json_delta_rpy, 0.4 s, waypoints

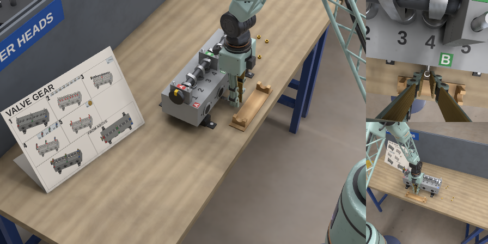R 608 -178 37, -6 0 -100, 0 -100 0, 17. Camera 59 1106 1438, 35 -58 -74, -86 -51 0

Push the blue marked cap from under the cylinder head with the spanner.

{"arm": {"position": {"x": 10.4, "y": -0.6, "z": 0.0}, "rotation": {"roll": -0.1, "pitch": -0.6, "yaw": 0.0}, "grip": 0.00}}
